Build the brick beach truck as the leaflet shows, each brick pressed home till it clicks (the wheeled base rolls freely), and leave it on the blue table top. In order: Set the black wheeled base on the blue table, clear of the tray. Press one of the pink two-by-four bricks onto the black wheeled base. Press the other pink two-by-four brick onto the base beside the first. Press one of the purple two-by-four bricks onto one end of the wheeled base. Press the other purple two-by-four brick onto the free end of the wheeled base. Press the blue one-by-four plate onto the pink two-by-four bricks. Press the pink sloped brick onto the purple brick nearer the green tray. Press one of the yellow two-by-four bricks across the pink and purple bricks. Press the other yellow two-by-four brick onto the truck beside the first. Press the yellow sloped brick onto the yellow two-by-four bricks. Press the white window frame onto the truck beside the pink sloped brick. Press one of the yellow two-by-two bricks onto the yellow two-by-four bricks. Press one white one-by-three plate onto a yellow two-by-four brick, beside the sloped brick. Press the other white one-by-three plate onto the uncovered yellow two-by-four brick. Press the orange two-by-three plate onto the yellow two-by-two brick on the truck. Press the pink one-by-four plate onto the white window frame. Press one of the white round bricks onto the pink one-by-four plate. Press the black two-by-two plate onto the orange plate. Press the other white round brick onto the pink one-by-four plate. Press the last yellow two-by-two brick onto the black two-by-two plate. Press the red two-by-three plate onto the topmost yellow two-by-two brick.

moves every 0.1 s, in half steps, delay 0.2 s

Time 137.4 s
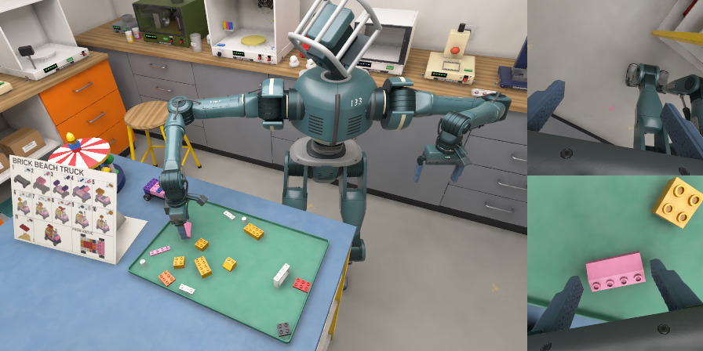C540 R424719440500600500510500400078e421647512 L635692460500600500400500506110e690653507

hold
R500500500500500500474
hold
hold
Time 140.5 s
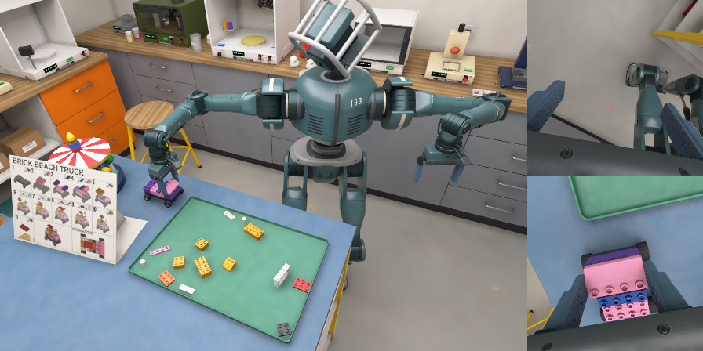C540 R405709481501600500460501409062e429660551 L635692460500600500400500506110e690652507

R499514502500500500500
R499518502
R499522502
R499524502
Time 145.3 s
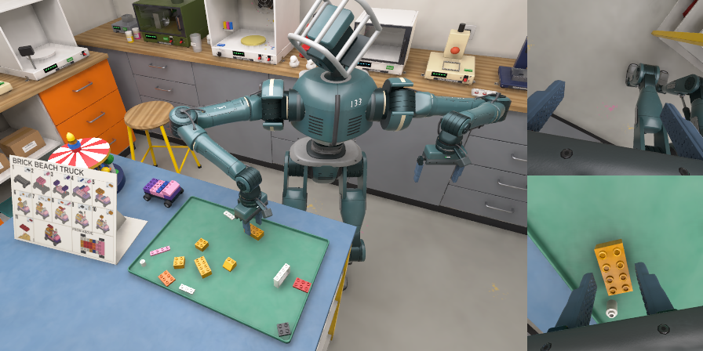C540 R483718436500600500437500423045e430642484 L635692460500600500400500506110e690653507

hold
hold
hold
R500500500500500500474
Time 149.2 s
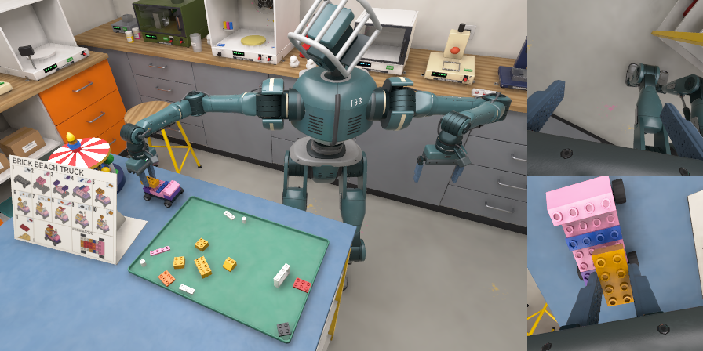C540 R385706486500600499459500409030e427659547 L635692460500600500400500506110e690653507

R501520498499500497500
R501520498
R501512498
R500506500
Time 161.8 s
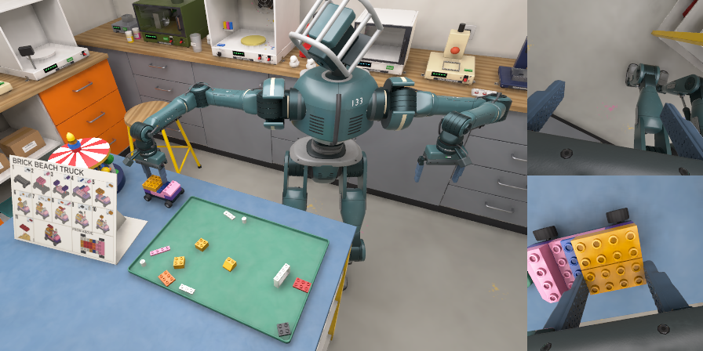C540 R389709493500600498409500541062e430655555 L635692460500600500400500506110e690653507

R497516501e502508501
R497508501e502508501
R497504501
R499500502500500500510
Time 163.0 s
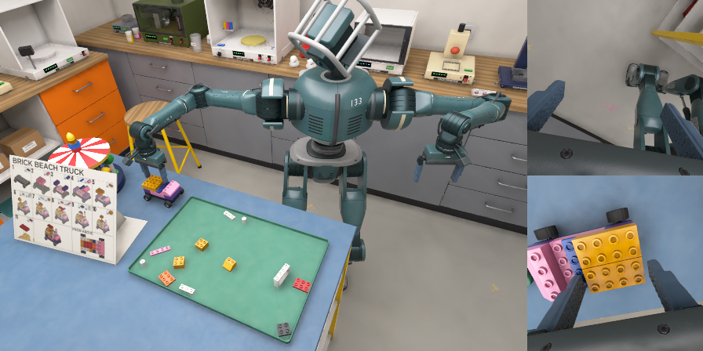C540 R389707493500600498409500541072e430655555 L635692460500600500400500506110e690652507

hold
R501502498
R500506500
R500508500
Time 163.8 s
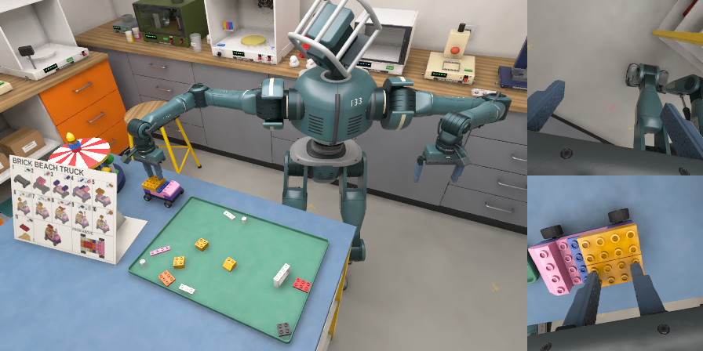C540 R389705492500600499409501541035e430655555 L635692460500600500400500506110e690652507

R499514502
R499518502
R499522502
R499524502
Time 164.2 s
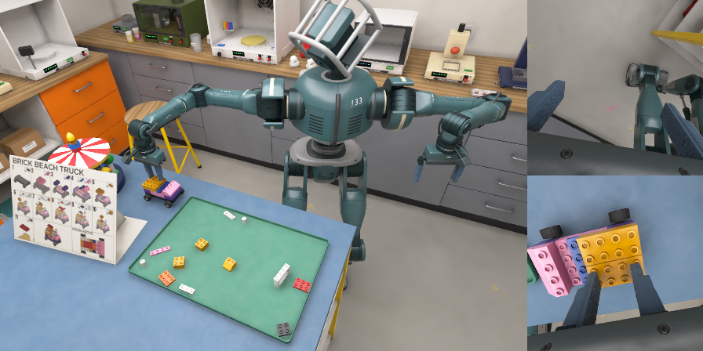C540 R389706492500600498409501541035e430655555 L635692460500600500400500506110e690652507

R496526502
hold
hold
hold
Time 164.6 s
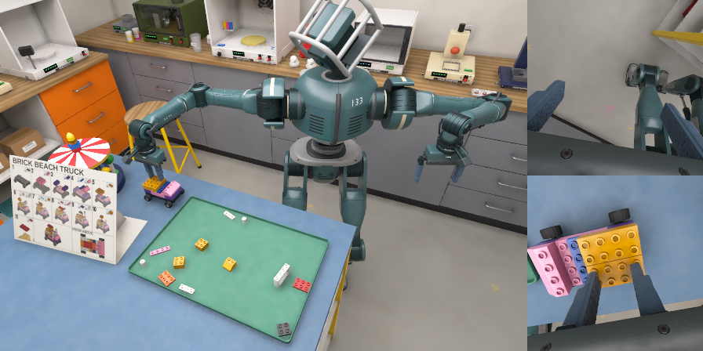C540 R389706492500600498409501541035e430654555 L635692460500600500400500506110e690652507

R496530502
R498534503e502512501
Re502512501
R495536504
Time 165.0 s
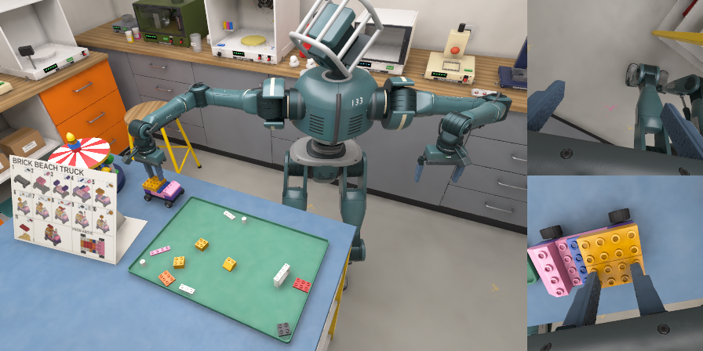C540 R389706492500600498409501541035e430654554 L635692460500600500400500506110e690652507

hold
hold
R495540504
R495544504
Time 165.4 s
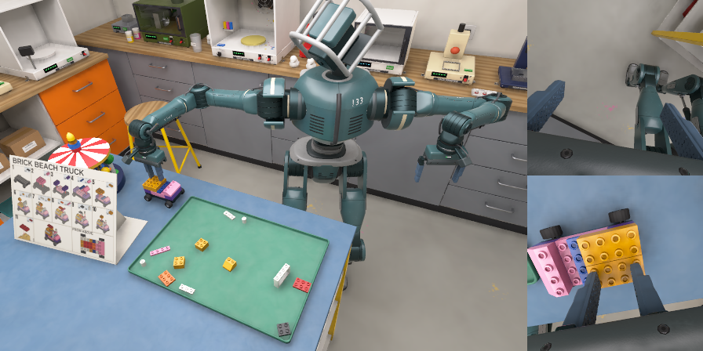C540 R389706492500600498409501541035e430655554 L635692460500600500400500506110e690652507

hold
R495546504
hold
hold
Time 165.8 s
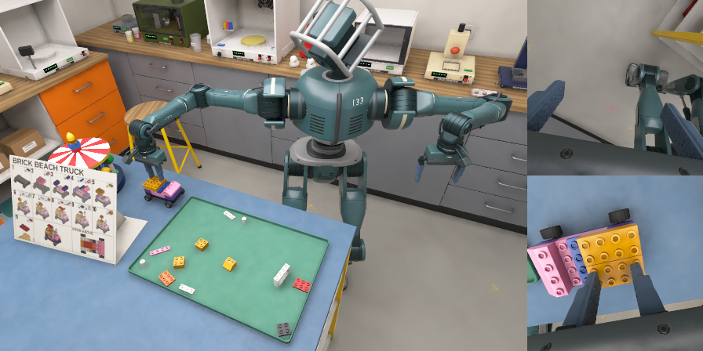C540 R390706492500600498409501541035e430655554 L636692460500600500400500506110e690652507

hold
R494528506
R493514503
R495506504
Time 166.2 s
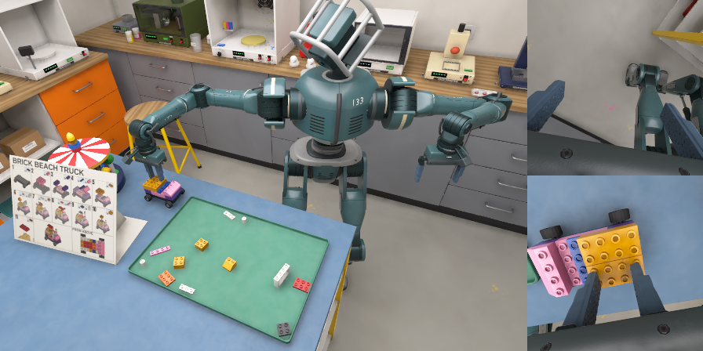C540 R390706492500600498409501541035e430655554 L636692460500600500400500506110e690652507

R499500502
R500496500
R500492500500500500514
R500492500
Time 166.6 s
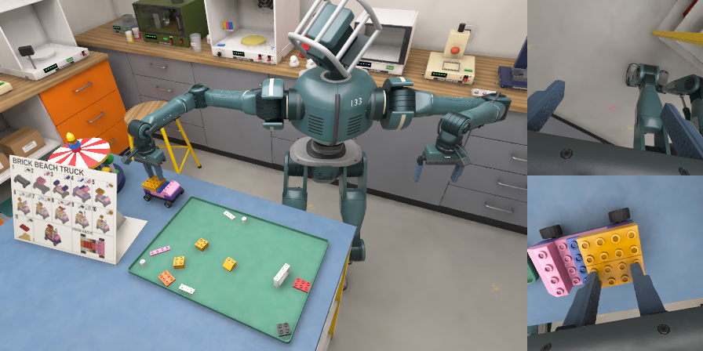C540 R389706492501600499409501541035e430655555 L635692460500600500400500506110e690652507

R500496500500500500536
hold
hold
hold
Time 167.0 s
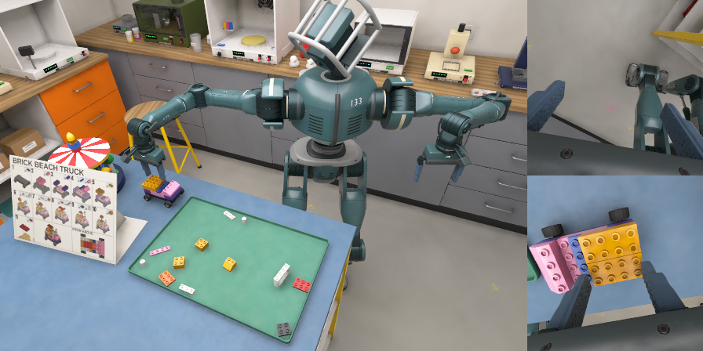C540 R389705492501600499409501541062e430655555 L635692460500600500400500506110e690652507

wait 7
R499502502
hold
hold
hold
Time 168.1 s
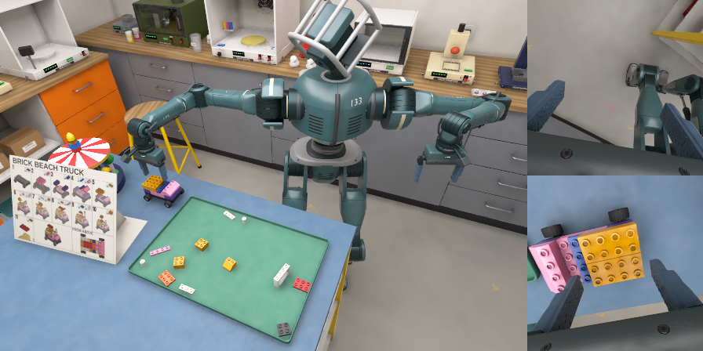C540 R389705492501600499409501541077e430655555 L635692460500600500400500506110e690652507

R498506499
R498512499
R500516500
R500514500
R500512500
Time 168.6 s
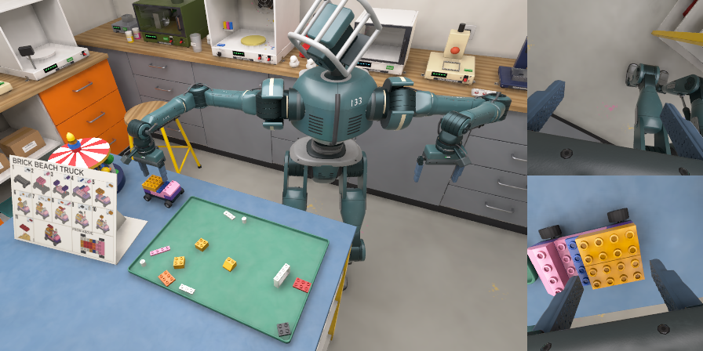C540 R389706492501600499409501541077e430655555 L635692460500600500400500506110e690652507

R500508500
hold
R499502502
R499502502500500500474
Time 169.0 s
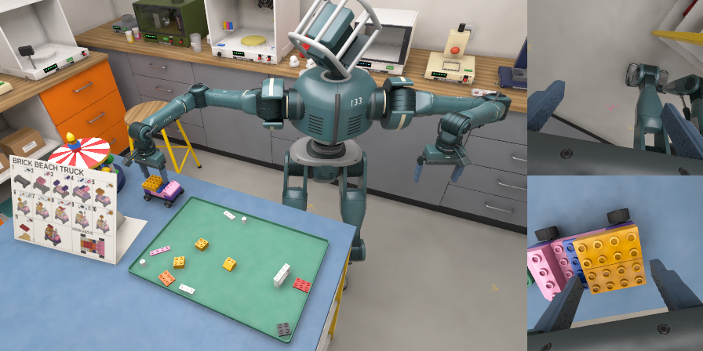C540 R389708492501600499409501541077e430655555 L635692460500600500400500506110e690652507

hold
hold
hold
hold
hold
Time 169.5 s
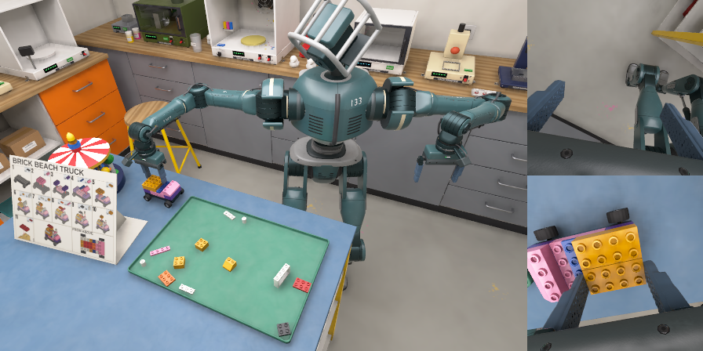C540 R389709492501600499409501541063e430655555 L635692460500600500400500506110e690652507

hold
R500498500
R500496500
R501494498
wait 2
R500498500
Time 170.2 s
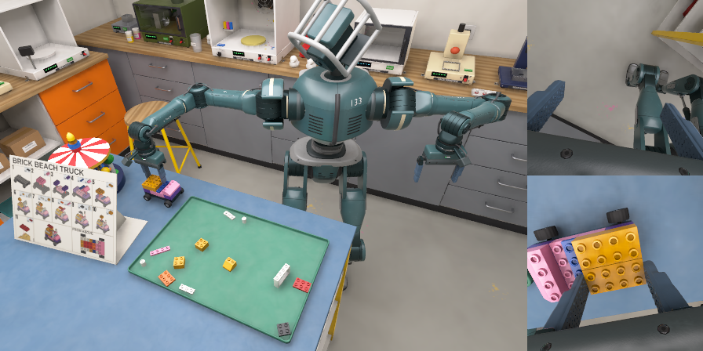C540 R389708492501600499409501541062e430655555 L635692460500600500400500506110e690652507

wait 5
R500498500
hold
hold
hold
R500500500
R500504500
hold
R500502500
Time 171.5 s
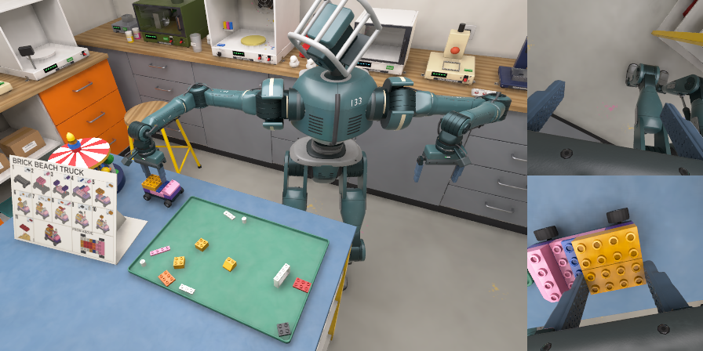C540 R389708492501600499409501541062e430654555 L635692460500600500400500506110e690652507

hold
hold
R500500500
hold
R500500500500500500510
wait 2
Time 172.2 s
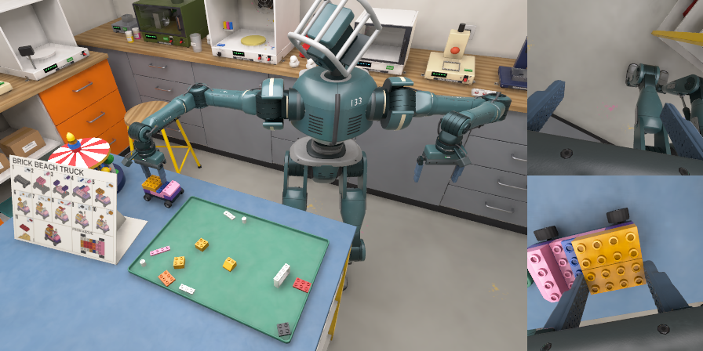C540 R388709492501600499409501541062e430654555 L635692460500600500400500506110e690652507

hold
R500498500
R502484501e500504500
R505470496500500500473e498504496
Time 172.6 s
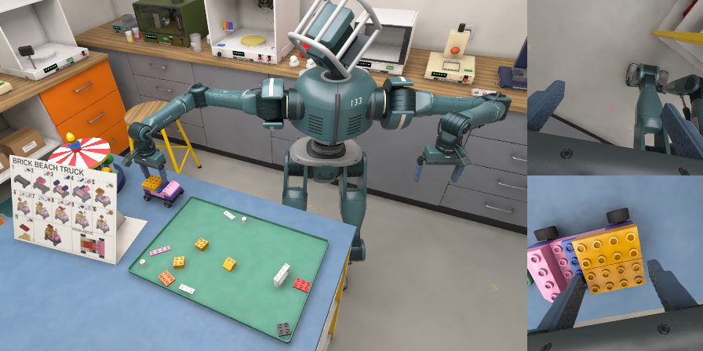C540 R388709492501600499409501541072e430654555 L635692460500600500400500506110e690652507

R525464481e496500492
R550468459500502500500e495500489
R572482443500504500500
R583496433500506500500
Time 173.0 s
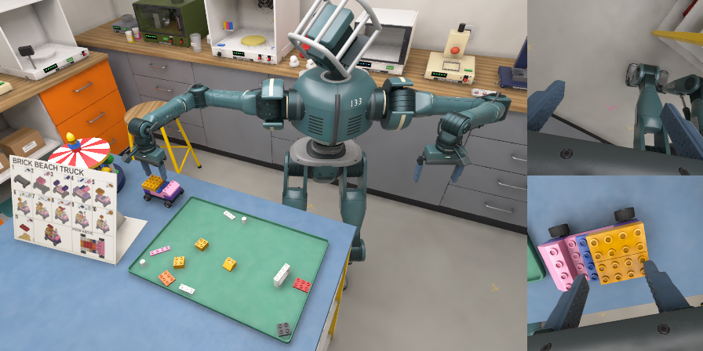C540 R392703490501600499409501541059e430655554 L635692460500600500400500506110e690653507

R586504433501506498500
R587504431500506500500e483498460
R586504430498506499500
R583504426498508499500
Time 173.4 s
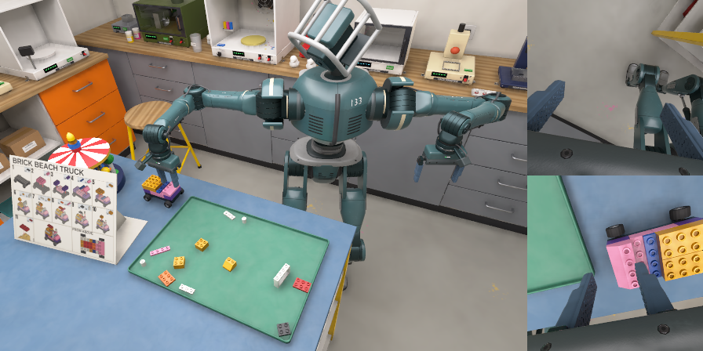C540 R409701476500600500411500545045e427654549 L635692460500600500400500506110e690652507

R581504426501508498500
R578504423500506500500
R576504419500506500500
R573504416500508500500
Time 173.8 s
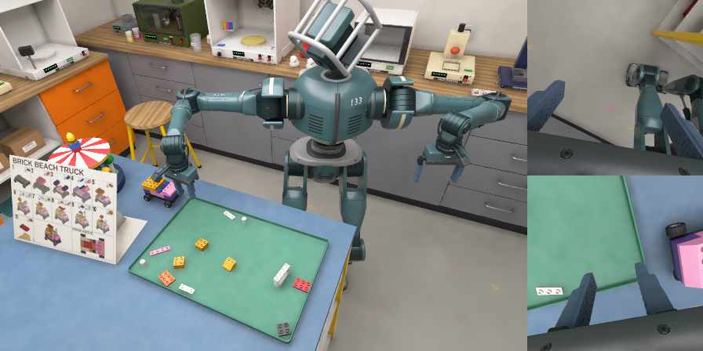C540 R426702461500600500413500549045e423651537 L635692460500600500400500506110e690652507

R568504413498508499500
R566504412498506499500
R560504410500506500500
R557504408500506500500
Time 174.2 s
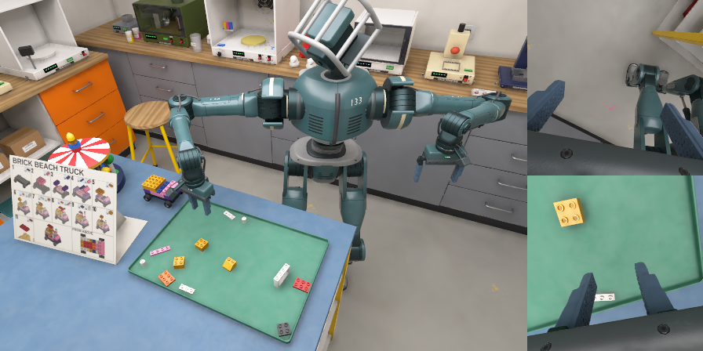C540 R442703443500600500416500554045e421647517 L635692460500600500400500506110e690652507

R556504405499506502500
R557504404497506501500
R556508405499506502500e545492398
R551516409500506500500e549494405
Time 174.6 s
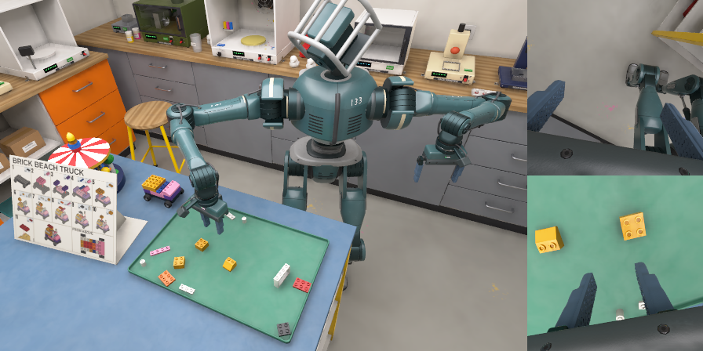C540 R455704421500600500418499558045e427644489 L635692460500600500400500506110e690652507

R541532424e545502426
R530548448
R515538474
hold
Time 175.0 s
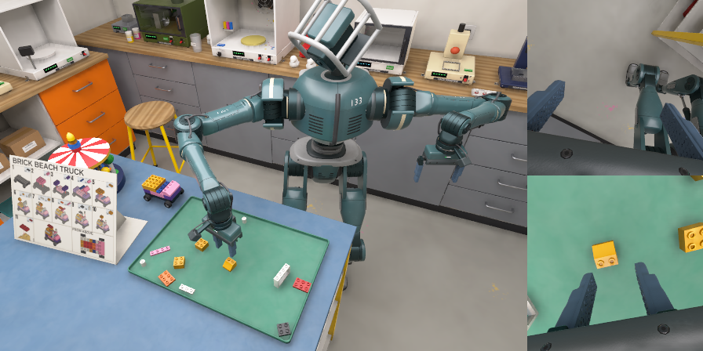C540 R464709406500600501420499560045e435644475 L635692460500600500400500507110e690652507

R500500500
R499500502
hold
hold
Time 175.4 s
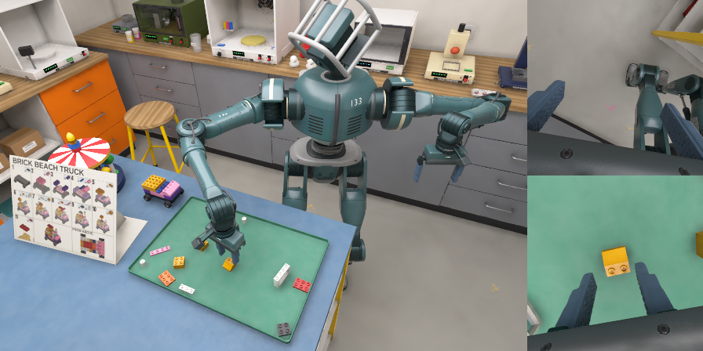C540 R465712404500600501420500560045e437645472 L635692460500600500400500506110e690653507

R497516501
R496532499498500499500
R497540501
R497538501
R500528500
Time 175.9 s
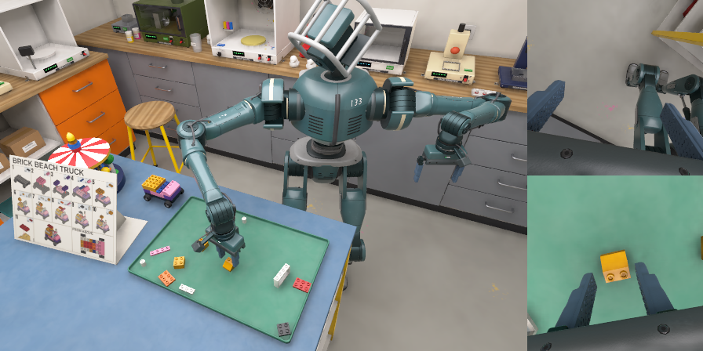C540 R465717404500600500420500560045e437648472 L635692460500600500400500506110e690653507

R500514500
R500506500
hold
hold
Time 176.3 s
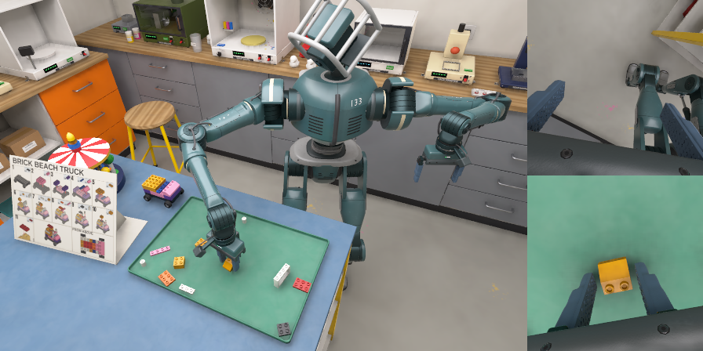C540 R465721404500600500420500560045e437649471 L635692460500600500400500506110e690653507

R500500500500500500474
hold
hold
hold
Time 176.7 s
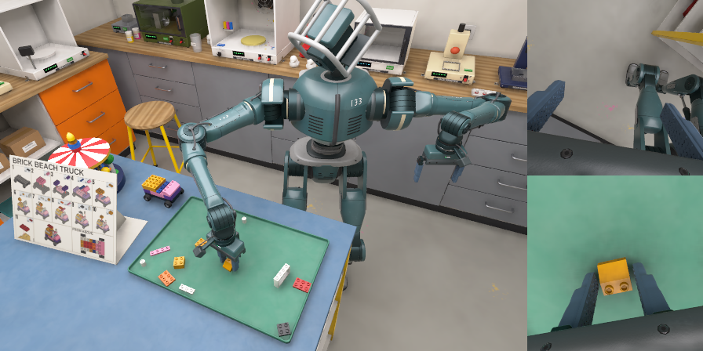C540 R464721404500600500420500560036e437649471 L635692460500600500400500506110e690653507

hold
hold
R491476511
R479452524500496500500
R456448548500484500500
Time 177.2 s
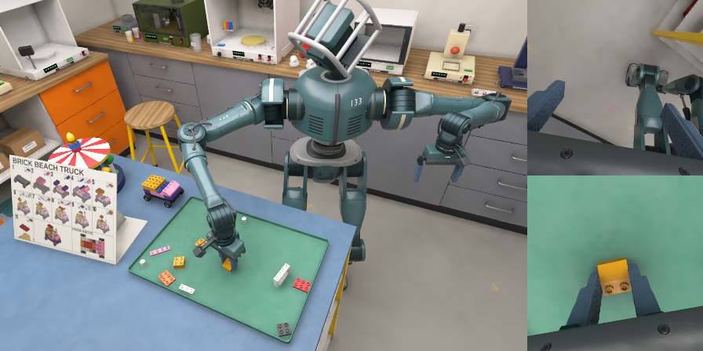C540 R464721404500600500420500560030e437649471 L635692460500600500400500506110e690653507

R434460569500472500500
R421470582501458498500
R420478583501448498500
R419480585500442500500
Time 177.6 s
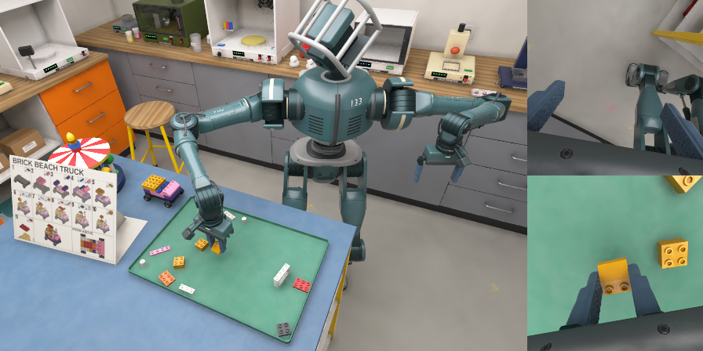C540 R454711415500600499412501548030e430646483 L635692460500600500400500507110e690653507

R420480586500440500500
R420480586502440501500
R419480585502440501500
R419482585500442500500
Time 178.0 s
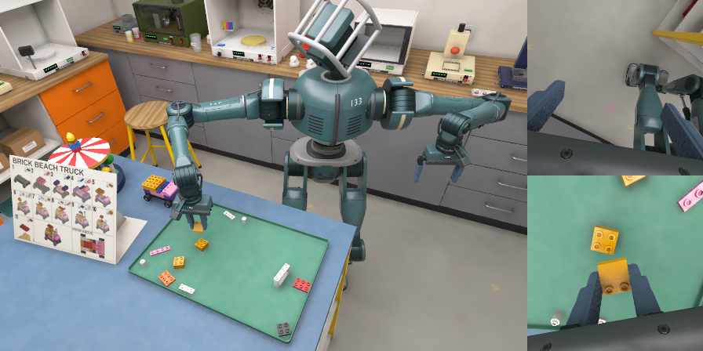C540 R437707433501600499400501508030e422647504 L635692460500600500400500506110e690653507

R418480587500442500500
R419480585500442500500
R419480585500440500500e512516578
R419482585500440500500e513518567
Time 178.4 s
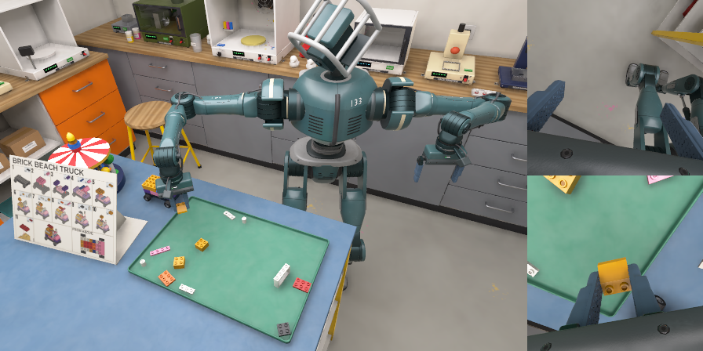C540 R420703451501600498406501467030e421649525 L635692460500600500400500506110e690653507

R419482585500440500500e515514561
R419482585502442501500e516512554
R419482588502442501500e516512547
R420486586500446500500
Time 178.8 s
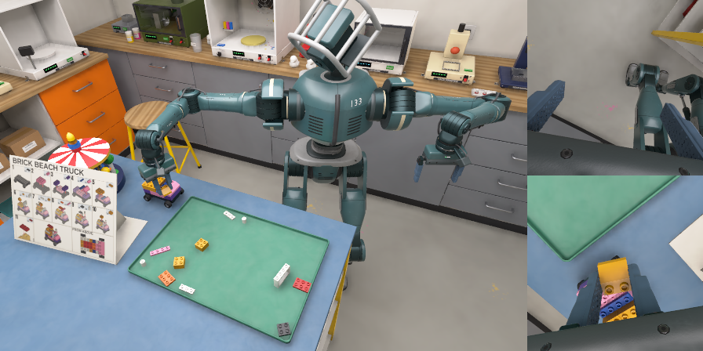C540 R403699469502600498428500430030e424652540 L635692460500600500400500506110e690653507

R424496581500456500500
R440516564500472500500
R463534540
R482528517501496503500
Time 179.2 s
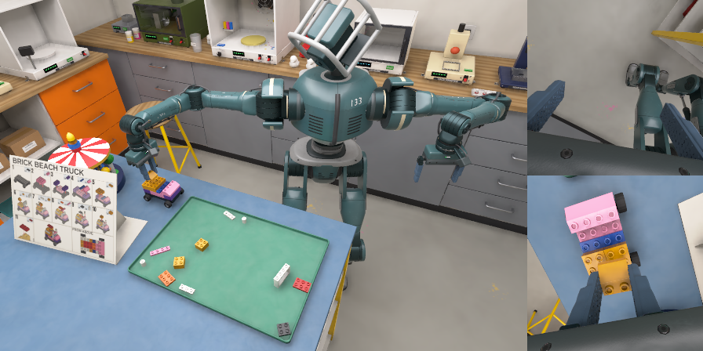C540 R386697487503600498456499410030e427653548 L635692460500600500400500507110e690652507

R495512504
hold
hold
R498506499
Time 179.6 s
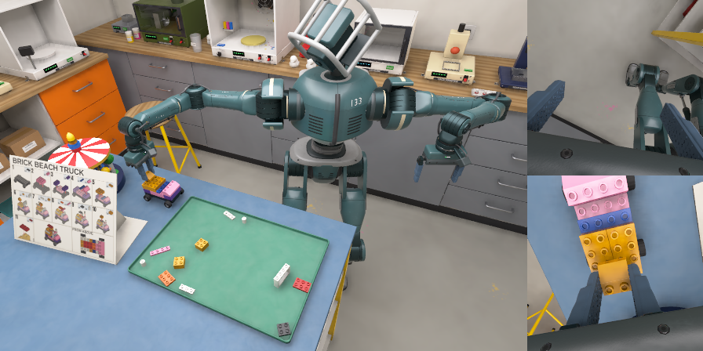C540 R383702490502600498459499409030e428653550 L635692460500600500400500506110e690652507

R498514499
R498514499
R500512500e498506496
R500508500e498506496
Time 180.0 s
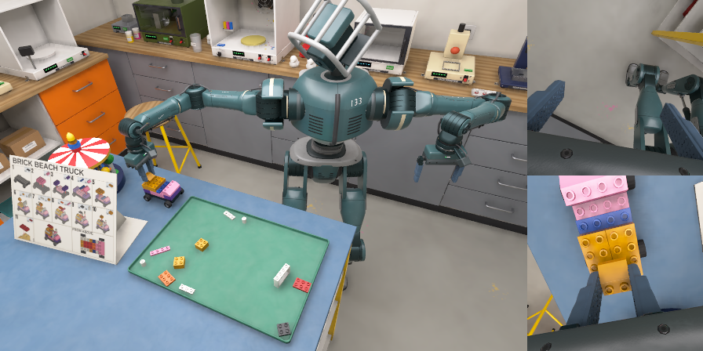C540 R383704490502600498459499409030e428653550 L635692460500600500400500506110e690652507

R500508500e500504500
R500512500e500502500
R500514500
R500516500
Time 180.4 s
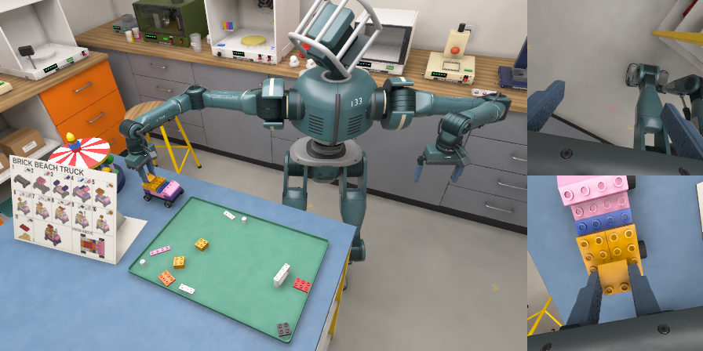C540 R383705490502600498459499409030e428654550 L635692460500600500400500507110e690653507

R500516500
R499520502
R497522501
hold
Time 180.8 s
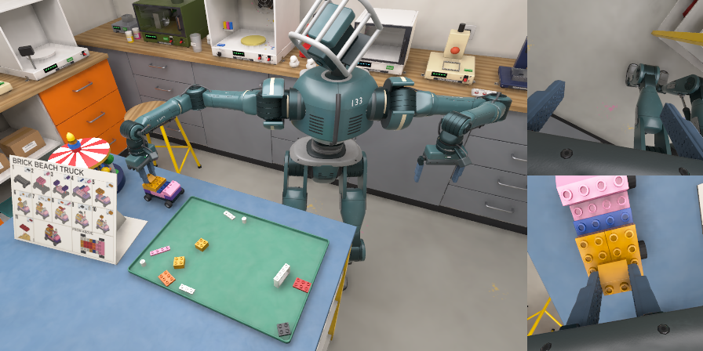C540 R383705490502600498459499409030e428654550 L635692460500600500400500506110e690652507

hold
R496514502
R497508501
R499504502
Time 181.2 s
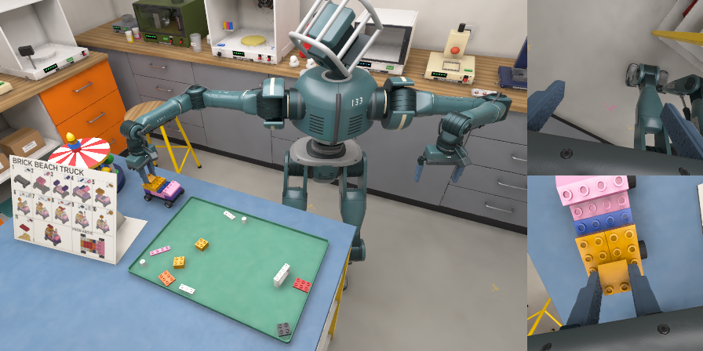C540 R383705490502600498459499409030e428654550 L635692460500600500400500507110e690652507

R500502500501500498510
R500500500
hold
hold
